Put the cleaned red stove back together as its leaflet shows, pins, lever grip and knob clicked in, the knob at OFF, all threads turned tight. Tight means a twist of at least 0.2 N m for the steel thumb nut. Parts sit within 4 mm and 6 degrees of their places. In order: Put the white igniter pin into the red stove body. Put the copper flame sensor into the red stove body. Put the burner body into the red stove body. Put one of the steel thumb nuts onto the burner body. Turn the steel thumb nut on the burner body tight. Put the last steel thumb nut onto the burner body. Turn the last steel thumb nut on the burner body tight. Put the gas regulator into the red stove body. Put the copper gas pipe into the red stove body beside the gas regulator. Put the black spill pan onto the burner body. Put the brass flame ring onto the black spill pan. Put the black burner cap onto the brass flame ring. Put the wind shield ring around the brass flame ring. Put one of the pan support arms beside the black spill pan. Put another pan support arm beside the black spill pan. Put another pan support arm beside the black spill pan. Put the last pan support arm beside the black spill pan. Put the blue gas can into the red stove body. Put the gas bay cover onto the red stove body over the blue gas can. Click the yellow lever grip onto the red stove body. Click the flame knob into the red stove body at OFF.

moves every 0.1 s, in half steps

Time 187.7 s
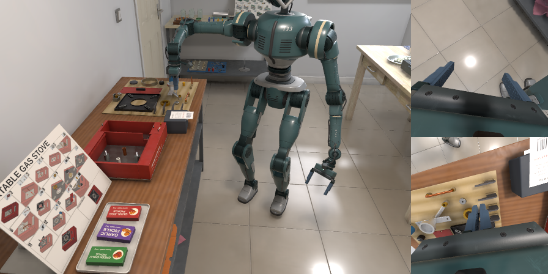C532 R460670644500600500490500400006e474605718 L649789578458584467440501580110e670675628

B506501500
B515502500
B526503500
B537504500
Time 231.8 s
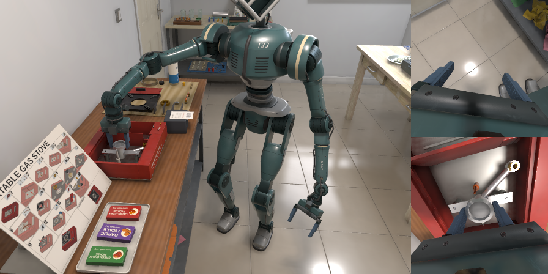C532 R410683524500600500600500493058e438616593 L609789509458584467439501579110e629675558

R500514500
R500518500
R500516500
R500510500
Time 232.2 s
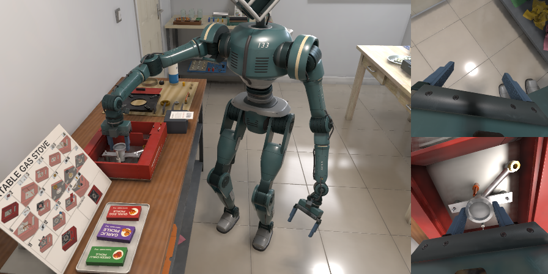C532 R410687524500600500600500493058e439618593 L609789509458584467439501579110e629675558

hold
hold
R500504500500500500510
R500504500500500500509
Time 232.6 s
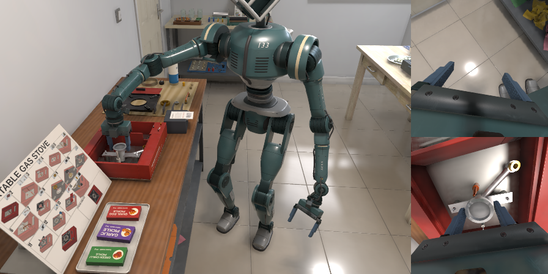C532 R410687524500600500600500493067e439618592 L609789509458584467439501579110e629675558

hold
hold
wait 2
R500484500
R503466505
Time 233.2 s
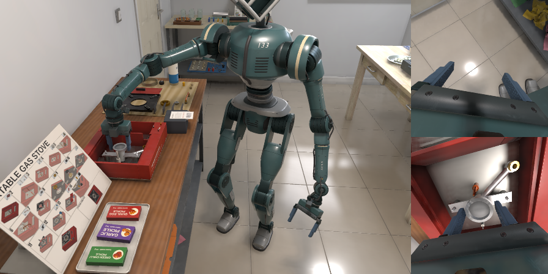C532 R410685524500600500600500493067e439617593 L609789509458584467439501579110e629675558

R519456523500494500500
R539460544500488500500
R554468566500484498500e468478591
R563476579500482498477
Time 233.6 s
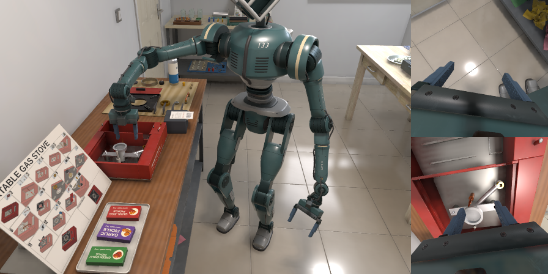C532 R418677535500600500600500502067e433613606 L609789509458584467439501579110e629675558

R570484585500480498500
R572488585500480500500
R572492585500480498500
R574494588502480499500
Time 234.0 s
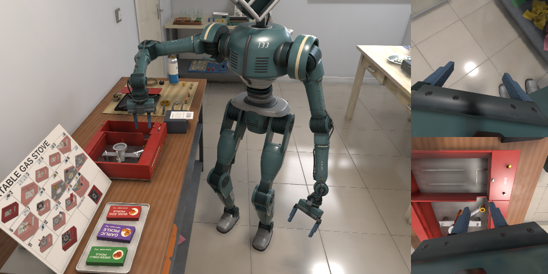C532 R433675552500600500599501516044e430611626 L609789509458584467439501579110e629675558

R572494587502480499500
R570496585500480498500
R564496575500482498500
R553496562500484498500
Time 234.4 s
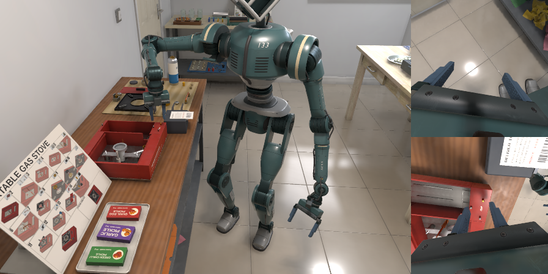C532 R447673569499600500596501529044e432609642 L609789509458584467439501579110e629675558

R530498536
hold
hold
hold
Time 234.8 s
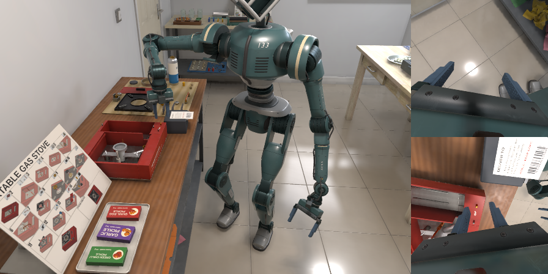C532 R449673572500600500595500532044e433608646 L609789509458584467439501579110e629675558

B499500500
B495497500
B487493500
B477488500
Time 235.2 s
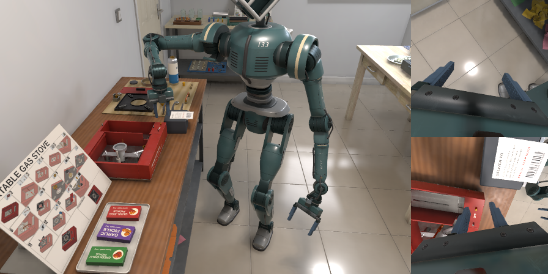C532 R449673576500600500595500532044e433608648 L609790512458585467439501579110e629675561

B467484500
R501500502 B459479500
B452476500
B446473500
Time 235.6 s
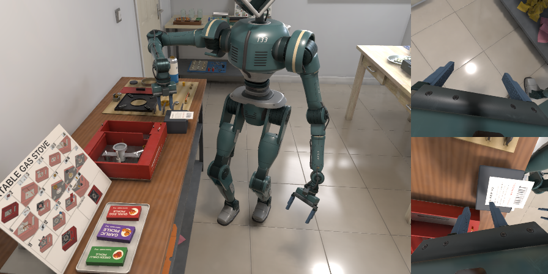C532 R451674596500600500595500531044e435608666 L611790532458585467439501579110e631675579

B441471500
B439469500
B438468500
B439469500
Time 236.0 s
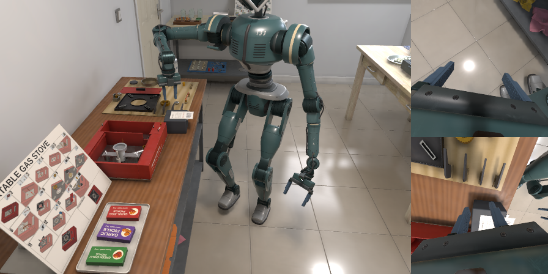C532 R454673625500600500595500531044e438608694 L614789561458584467439501579110e634675607

B441470500
B444472500
B449474500
B455477500
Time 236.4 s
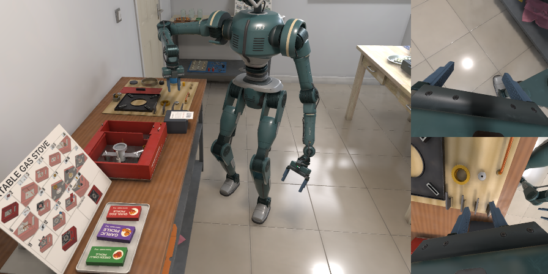C532 R457673651500600500595500531044e440608721 L617789587458584467439501579110e637675634

B463481500
B472486500
B481491500
B491496500
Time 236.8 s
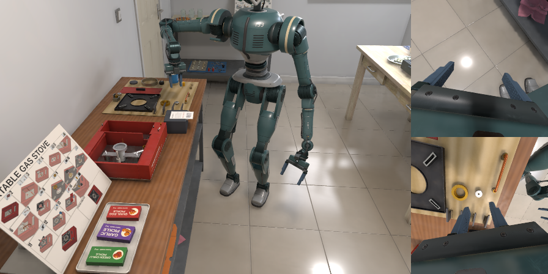C532 R458673663500600500595500531044e442608735 L618789599458584466439501579110e638675648

hold
hold
B500500500
hold
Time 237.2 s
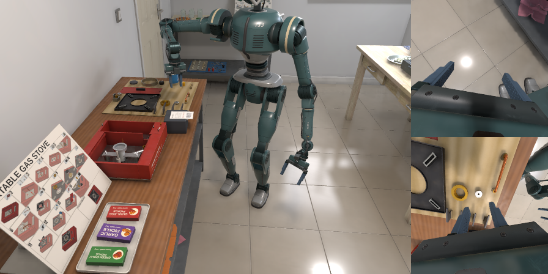C532 R458673662500600500595500531044e442608736 L618790599458584467439501579110e638675649

hold
hold
hold
R498534500500494500500
R496568499500488500500
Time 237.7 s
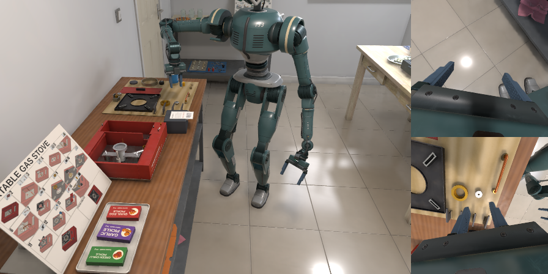C532 R458676663500600500594500533044e442609736 L618789599458584467439501579110e638675649

R496582499500488500500
R496570499500488500500
R498542500
R498516501
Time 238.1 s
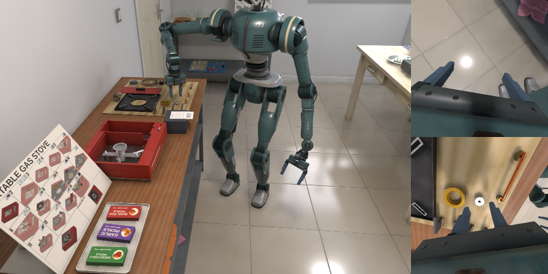C532 R457690662501600500591499540044e442613733 L618789599458584467439501579110e638675649

hold
R500500500
hold
hold
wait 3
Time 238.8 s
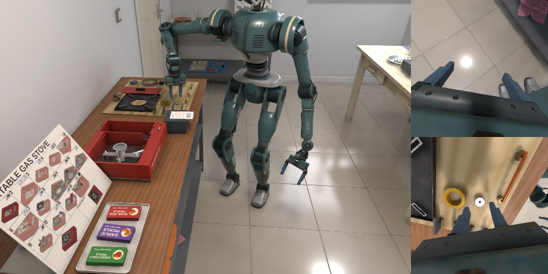C532 R457690662500600500592500540044e442613733 L618789599458584467439501579110e638675649

R500526500
R500552502
R501556502
R500540500
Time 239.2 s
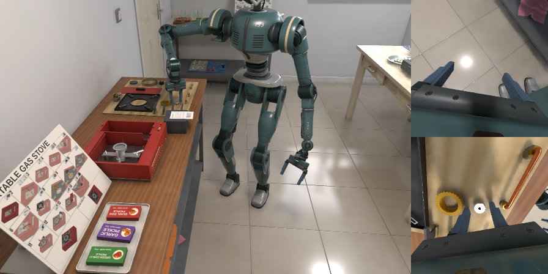C532 R457699663500600500592500540044e442616732 L618789599458584467439501579110e638675649

R500522500
hold
hold
R500500500500500500460
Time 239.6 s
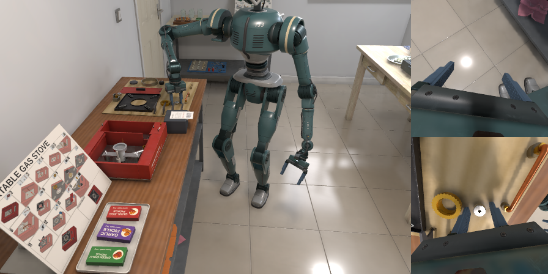C532 R457701663500600500592500540044e442617731 L618789599458584467439501579110e638675649

R500500500500500500460
R500500500500500500460
hold
hold
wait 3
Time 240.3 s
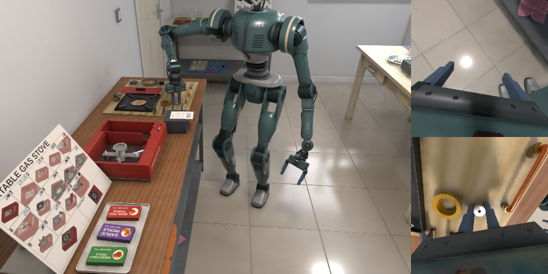C532 R457701663500600500592500540025e442617731 L618789599458584467439501579110e638675649

R500476500500490500500
R500452500500478500500
R500444500500470500500
R500452500500466500500
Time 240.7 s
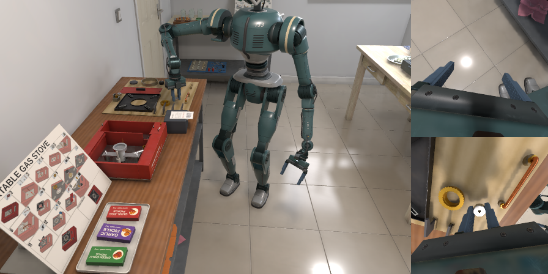C532 R457695663500600500587500549025e442614733 L618789599458584467439501579110e638675649

R500456498500464500500
R500460500500464500500
R500462500500464500500
R500462500500464500500
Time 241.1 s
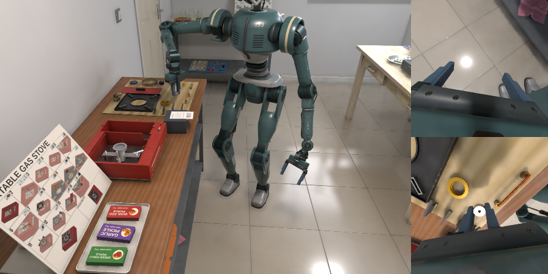C532 R457685663500600499569500573025e442612735 L618789599458584467439501579110e638675649

R500462500502464500500
R500462500500464500500
R500462500500464500500
R500464500500468500500e500486502
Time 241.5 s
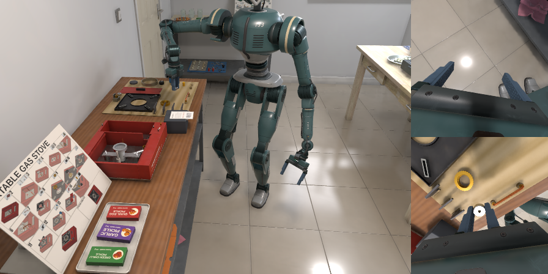C532 R457677663500600500547500588025e442609736 L618789599458584467439501579110e638675649

R500478500500480500500e500488502
R500492500
hold
hold
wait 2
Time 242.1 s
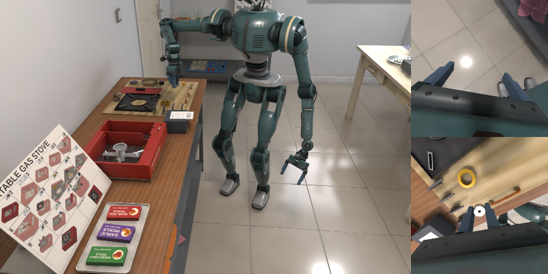C532 R457674663500600500539500592025e442608736 L618789599458584467439501579110e638675649

B505502500
B514507500
B524513500
B534518500
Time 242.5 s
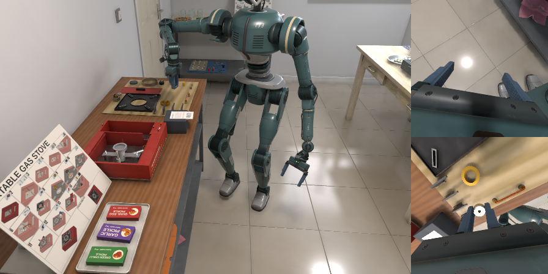C532 R457674659500600499539501592025e441608730 L618789595458584466439501579110e638675643

B543521500
B550525500
B555528500
B559530500
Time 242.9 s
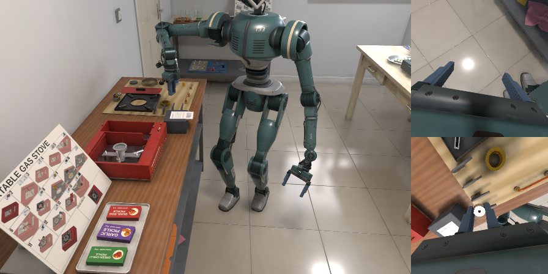C532 R455674635500600500539500592025e439608708 L615789571458584467439501579110e635675621

B561531500
B561531500
B559530500
B556528500
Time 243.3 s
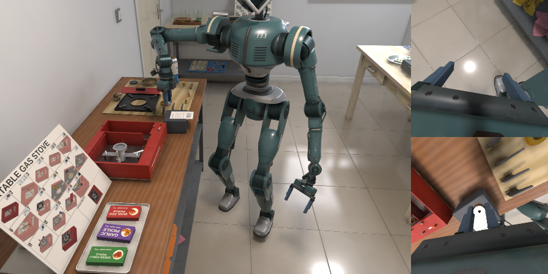C532 R452674606500600500539500592025e436608679 L613790542458584467439501579110e633675592

R500500502500498500500 B551525500
B544522500
B536518500
B527514500
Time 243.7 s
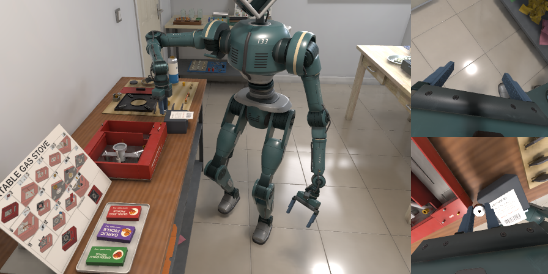C532 R450674584500600500539500592025e434608658 L610790521458585467439501579110e630675570

B517509500
hold
hold
hold
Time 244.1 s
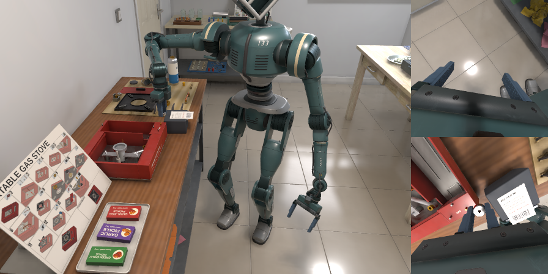C532 R449674580500600500539500592025e434608653 L610790516458584467439501579110e630675565

B501500500
hold
hold
hold
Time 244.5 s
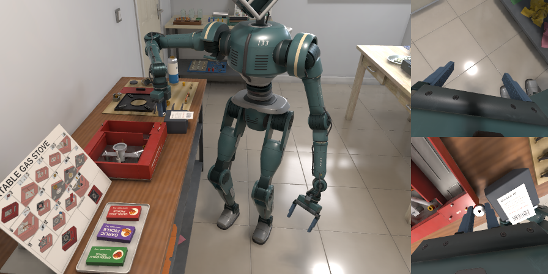C532 R449674579500600500539500592025e433608653 L610790516458584467439501579110e630675565

hold
R490500473500484500500
R480500446500470500500
R475500432500462500500
